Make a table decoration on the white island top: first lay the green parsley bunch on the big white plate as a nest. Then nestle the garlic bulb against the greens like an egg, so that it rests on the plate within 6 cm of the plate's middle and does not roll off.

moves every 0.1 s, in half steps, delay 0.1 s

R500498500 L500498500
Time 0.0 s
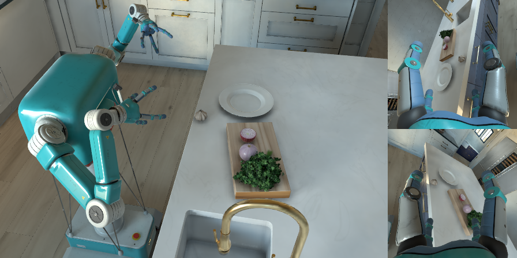C542 R458697499562531572573511433126t500427623i572500623m500572623r428500623e427740420 L453707634548534419413508452126t500573623i573500623m500427623r427500623e389750678

R510502498501504502500
R527506493503508505500
R548512488506516508500
R566516483508522511500
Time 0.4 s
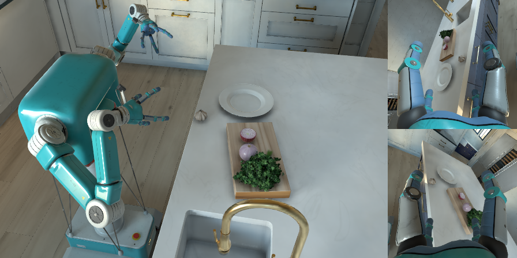C542 R463698498564531570570514430126t500427623i572500623m500572623r428500623e427741420 L454707634548534419413508452126t500573623i573500623m500427623r427500623e390750678

R578520482510526515500
R586522479510528515500
R590524479510528515500
R590524479511528516500
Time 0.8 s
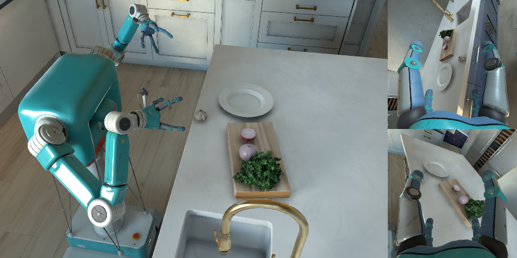C542 R481703494573534559553526419126t500427623i572500623m500572623r428500623e428743423 L454707634548534419413508452126t500573623i573500623m500427623r427500623e390750678

R588524480511530516500
R588522480510530515500
R590522479510530515500
R590522479511530516500
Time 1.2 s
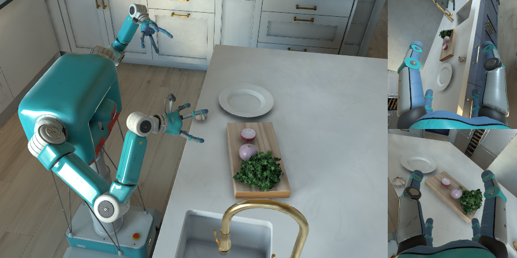C542 R501709489580539545530538413126t500427623i572500623m500572623r428500623e431744427 L454707634548534419413508452126t500573623i573500623m500427623r427500623e390750678

R588522480511528516500
R588522480510528515500
R588522480510530515500
R590522479510530515500
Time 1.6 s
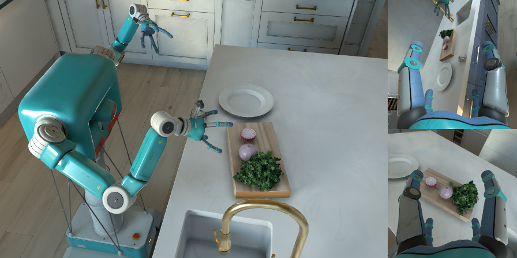C542 R521714484583546531506548412126t500427623i572500623m500572623r428500623e437742435 L454707634548534419413508452126t500573623i573500623m500427623r427500623e389750678

R590522479510530515500
R588522480510530515500
R587520481510528515500e530454543
R581518483509526513500e530446543
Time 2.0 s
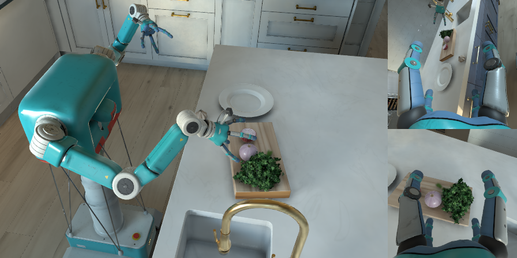C542 R541720479582554517481554418126t500427623i572500623m500572623r428500623e444736444 L454707634548534419413508452126t500573623i573500623m500427623r427500623e389750678

R565514484508522511500
R548510488507516507500
R529504492505510504500
R510500498
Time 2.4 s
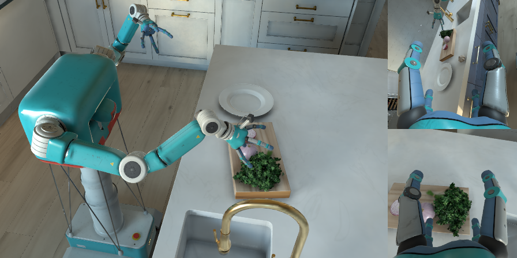C542 R554724476580560508465556425126t500427623i572500623m500572623r428500623e449725453 L454707634548534419413508452126t500573623i573500623m500427623r427500623e389750678

hold
hold
hold
hold
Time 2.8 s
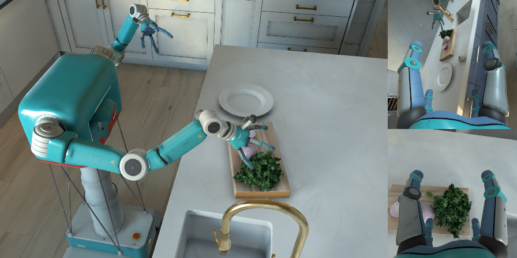C542 R555724476579560508464557426126t500427623i572500623m500572623r428500623e450723454 L454707634548534419413508452126t500573623i573500623m500427623r427500623e389750678

R497494500
hold
hold
hold
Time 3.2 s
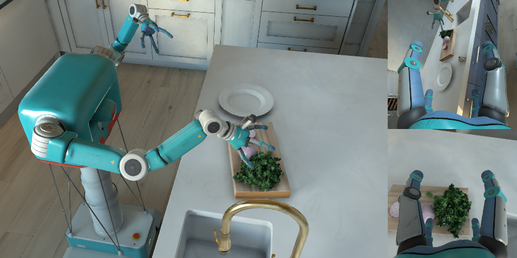C542 R555724476579560508464557426126t500427623i572500623m500572623r428500623e450723454 L454707634548534419413508452126t500573623i573500623m500427623r427500623e390750678

R496514498
R495534496
R495556496 L497498500
R498568497
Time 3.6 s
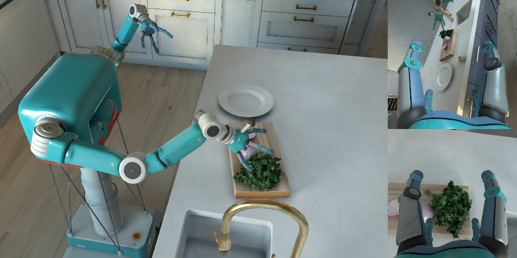C542 R554729475579560508464557426126t500427623i572500623m500572623r428500623e449726453 L454707634548534419413508452126t500573623i573500623m500427623r427500623e390750678

R505570497
R514564500498500501500
R518550502
R519536503
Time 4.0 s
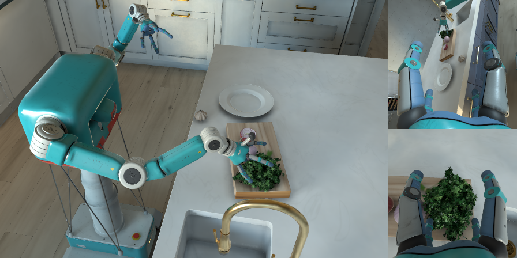C542 R556744475579561507464556425126t500427623i572500623m500572623r428500623e447734454 L453707634548534419413508452126t500573623i573500623m500427623r427500623e389750678

R518528502
R516524501
R510514500
hold
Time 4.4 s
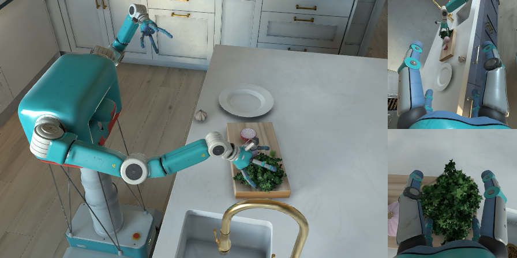C542 R560749475579561507464556425126t500427623i572500623m500573623r427500623e448733458 L453707634548534419413508452126t500573623i573500623m500427623r427500623e389750678

hold
Rt500504500i496500500m500495500r504500500
Rt500512500i488500500m500488500r512500500
Rm500488500r512500500
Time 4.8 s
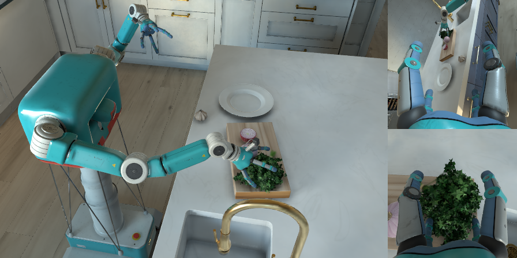C542 R560749475579561507464556425126t500430623i570500624m500571623r429500623e448732458 L453707634548534419413508452126t500573623i573500623m500427623r427500623e389750678

R500502500t500510499i489500499m500488500r512500500
Rt500507499i490500499m500487500r512500500
Rt500506500i489500500m500487501r513500501
Rt500506500i488500500m500486500r513500500
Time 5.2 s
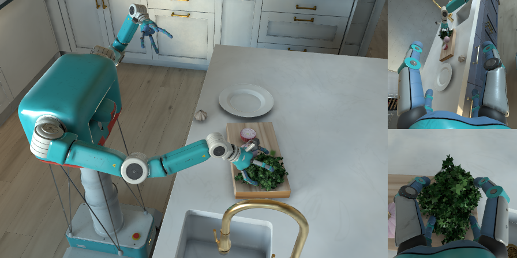C542 R560750475579561507464556425105t500442623i556500623m500560623r441500623e448732458 L453707634548534419413508452126t500573623i573500623m500427623r427500623e389750678

Rt500506500i487500500m500486500r513500500
Rt500507500i495500500m500487500r513500500
Rt500508500i495500500m500487500
Rt500509500i495500500m500499500r506500500
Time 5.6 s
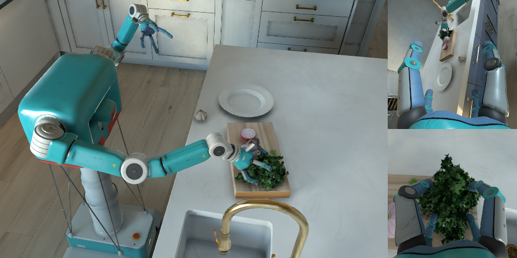C542 R560750475579561507464556425092t500447623i547500623m500552623r450500623e448732458 L453707634548534419413508452126t500573623i573500623m500427623r427500623e389750678

Rt500510500r506500500
Rt500509500
Rt500502501m500498501
Rt500504500m500498501
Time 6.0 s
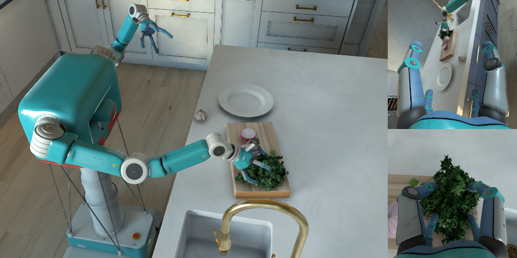C542 R560750475579561507464556425088t500454623i545500623m500556622r451500623e448732458 L453707634548534419413508452126t500573623i573500623m500427623r427500623e389750678

Rt500504500m500498501
Rt500504500m500498501
R500500500t500504500m500499501r501500501
Rt500502500m500495501r504500501
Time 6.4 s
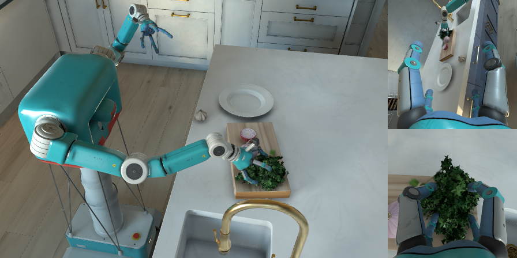C542 R560750475579561507464556425091t500454623i545500623m500558623r451500623e448732458 L453707634548534419413508452126t500573623i573500623m500427623r427500623e389750678

Rt500506499i491500499m500488501r510500500
Rt500510499i485500498m500482501r517500499
Rt500510498m500482500r517500498
Rt500511498i486500497m500484499r516500498
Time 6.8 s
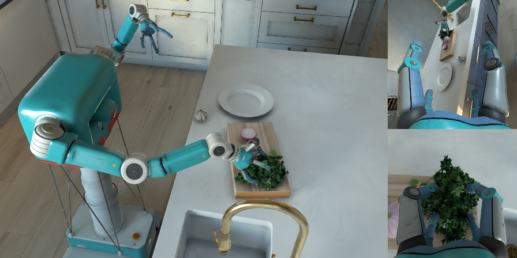C542 R560750475579561507464556425082t500457623i539500623m500553624r455500623e448732458 L453707634548534419413508452126t500573623i573500623m500427623r427500623e389750678

Rt500511498i488500497m500484498r516500497
Rt500511499i488500498m500485499r516500498
Rt500508499i492500499m500489499r512500499
Rt500505500i495500500m500492500r509500500
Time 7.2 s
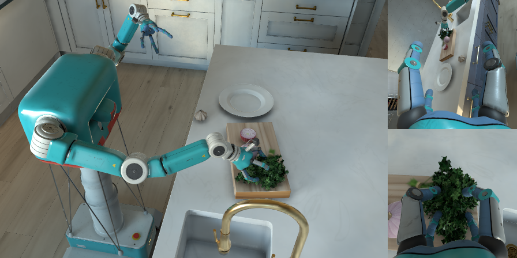C542 R560750475579561507464556425070t500463622i533500622m500547623r460500622e448732458 L453707634548534419413508452126t500573623i573500623m500427623r427500623e389750678

Rm500494500r506500500
Rt500503500i498500500m500495500r505500500
Ri498500500m500496500r505500500
Rt500503500i499500500r504500500
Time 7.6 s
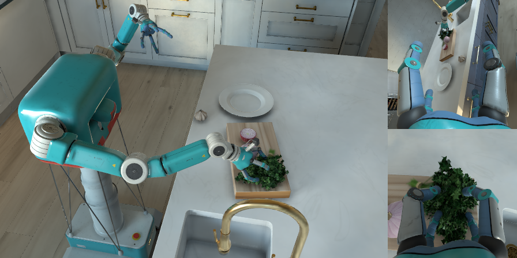C542 R560750475579561507464556425072t500463623i533500623m500548624r460500623e448732458 L453707634548534419413508452126t500573623i573500623m500427623r427500623e389750678

Rm500496500
R500500500t500503500i498500500r504500500
R500488500m500495499
R500470500t500503499r503500499
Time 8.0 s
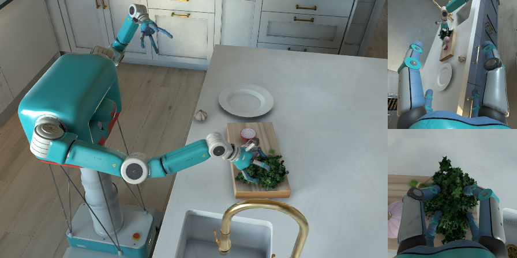C542 R560749475579561507464556425075t500462624i536500624m500550624r460500623e448732458 L453707634548534419413508452126t500573623i573500623m500427623r427500623e389750678

R497446500i497500499
R494428502m500494500e505470489
R487418506r504500500e506466488
R484416511
